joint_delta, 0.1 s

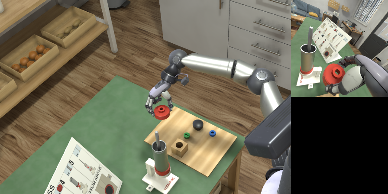R joints 116 56 64 66 -37 -71 -29, 554 -246 263, -25 31 -92, 79 62 0, 52, tips 13 6 105, 20 70 105, 5 70 105, -8 35 48. Torso joints 830. Base. Camera 52 589 1401, 38 -56 -73, -89 -44 -12

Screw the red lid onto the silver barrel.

R524405535412551351431485t502527496i499487498m500487497r500500500 B500500500
